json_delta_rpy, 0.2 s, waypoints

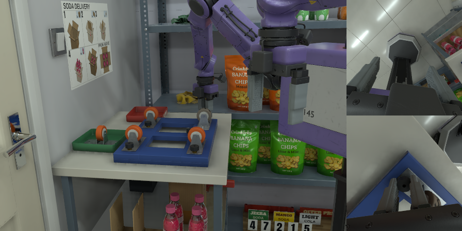R 87 -592 60, 0 0 -100, -25 97 0, 25. L 356 47 265, 0 0 -100, 0 -100 0, 94. Base. Camera 822 514 447, -45 -85 -28, -88 48 -3

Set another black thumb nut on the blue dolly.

{"right": {"position": {"x": 0.1, "y": -0.1, "z": 1.8}, "rotation": {"roll": 0.0, "pitch": 0.0, "yaw": 20.0}, "grip": 0.00}, "left": {"position": {"x": -0.3, "y": -0.2, "z": 0.1}}}
